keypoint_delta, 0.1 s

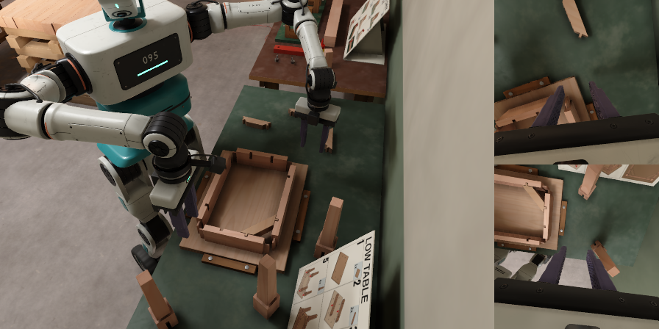R -149 673 458, 0 100 0, -27 0 -96, 44. L 194 863 886, 0 100 -1, 89 -1 -45, 54. Base. Camera 1765, -2 73 68, 100 3 0

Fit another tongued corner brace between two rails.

R500500500500501500499501500 L528507546502501508497501495 B500500500
